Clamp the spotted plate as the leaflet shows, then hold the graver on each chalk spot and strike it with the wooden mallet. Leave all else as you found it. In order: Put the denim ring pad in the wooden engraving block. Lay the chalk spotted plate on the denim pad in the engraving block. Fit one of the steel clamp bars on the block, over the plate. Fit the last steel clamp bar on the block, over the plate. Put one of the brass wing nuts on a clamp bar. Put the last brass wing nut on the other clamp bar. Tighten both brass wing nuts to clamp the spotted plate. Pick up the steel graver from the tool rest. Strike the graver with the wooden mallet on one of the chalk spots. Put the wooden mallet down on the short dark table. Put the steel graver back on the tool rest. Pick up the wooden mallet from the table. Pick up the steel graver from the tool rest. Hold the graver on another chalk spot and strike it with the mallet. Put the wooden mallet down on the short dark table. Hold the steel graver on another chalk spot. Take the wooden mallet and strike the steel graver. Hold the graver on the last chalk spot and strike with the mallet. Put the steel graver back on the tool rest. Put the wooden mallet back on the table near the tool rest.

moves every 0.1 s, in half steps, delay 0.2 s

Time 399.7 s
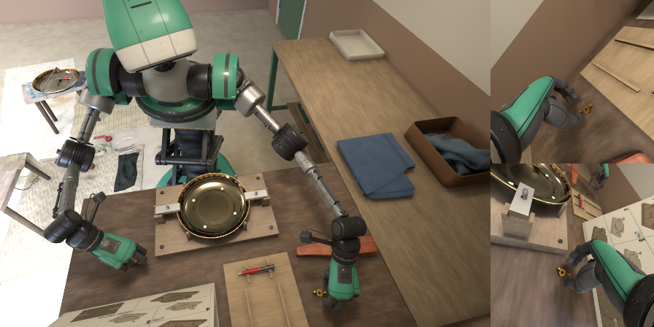C553 R420694309500600501597500477027t515526624i524568625m506568625r490540565l479539559e360670382 L560694288500600500503500600030t515476624i524431625m506431625r490460566l479461560e539655391

R501546501497498500500 L488554508
R500550503 L490558507500498500500
R499540501 L496544504
R499522501 L499524501
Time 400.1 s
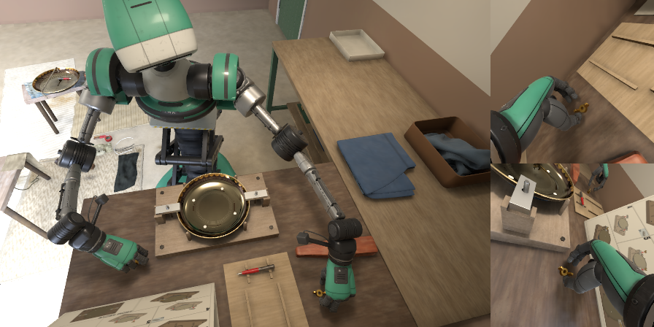C553 R420699309500600500597500477031t515524625i524570625m506570625r490540566l479539560e360672384 L559700288500600500503500600031t515476624i524430626m506430625r490460566l479461560e539658392

hold
hold
Rt500504500i500497500m500498500 Lt500498500i500503500m500502500
Rt500506500i500495500m500496500 Lt500496500i500505500m500504500
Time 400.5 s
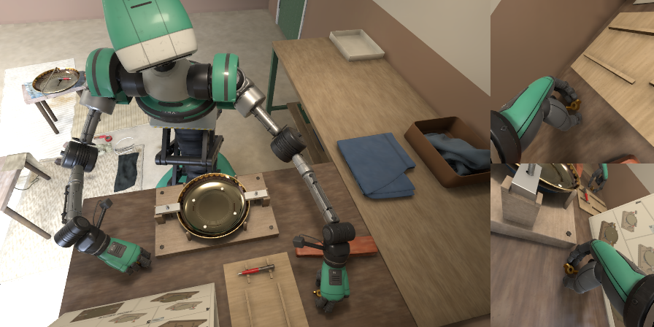C553 R420704309500600499597500478031t515524625i524570625m506570625r490540566l479539560e360674385 L558706289500600500502500600031t515476624i524430625m506430625r490460567l479461560e538661393

Ri500495500 Li500505500
Rt500506500i500495500m500496501 Lt500497500i500505500m500504500
Rt500505500i500495500m500496501 Lt500497500i500505500m500504500
Rt500505500i500495500m500495500 Li500505500m500504501
Rt500506500i500495500m500494500 Lt500497501i500505500m500504501
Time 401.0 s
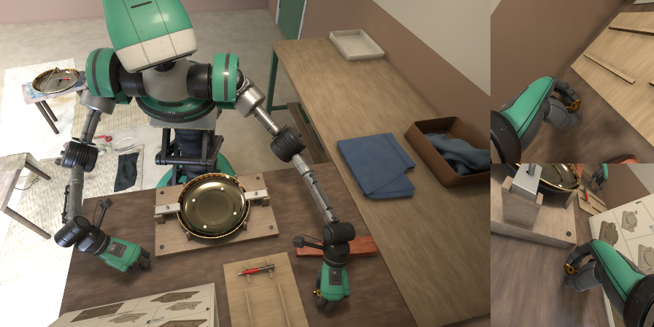C553 R420704309500600499597500478021t515529625i524564625m506566625r490540566l479539560e360674385 L558706289500600500503500600023t515473624i524435625m506434625r490460567l479461560e538661393

Rt500506500i500495500m500494500 Lt500497500i500505500m500505500
Rt500502500i500495500m500499500 Lt500496500i500506500m500506500
Rt500505499i500499500m500498499 Lt500495500i500506500m500506500
Rt501512496i499496498m500495497r500500499l500500499 Lt500499500i499502500m500501500
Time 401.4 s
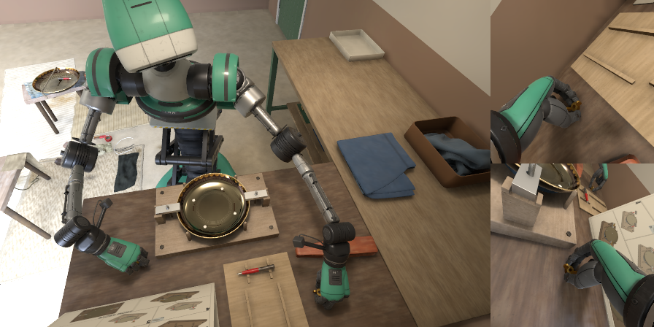C553 R420704309500600499597500478013t515532626i524559626m506561626r490540566l479539560e360674385 L558706289500600500503500600015t515470625i524441626m506439626r490460567l479461560e538660393

Rt502519494i498494497m499491496r500500497l500500497 Lt500492497i499503498m500503497r500500498l500500499
Rt502522492i498491496m499489495 Lt501484495i498506497m500506496r500500497l500500497
Rr500500497 Lt502480493i498508496m499508495
R501496499r500500497l501501497 L500496500m499508496r500500497l501500497
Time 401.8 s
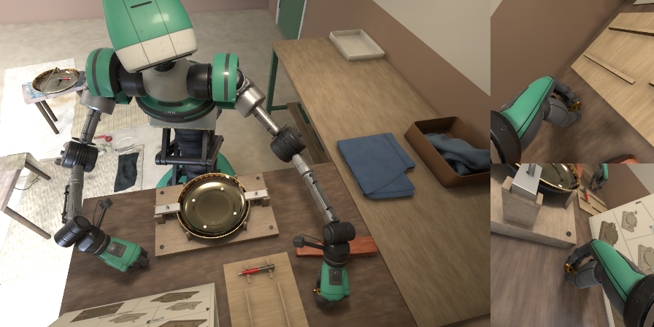C553 R420704309500600499597500478010t515534625i524558625m506560626r490540565l479539559e360674385 L558706289500600500503500600012t515470625i524444626m506442626r490460566l479461560e538660393

R501480499i498491497r500500497 L500480500i498509496m499509496r500500497l501500497
R500460500r500500497 L500458500
R499430501r500500497l500500498 L500430500r500500497l500500498
R499410501 L500414503r500500497l500500498
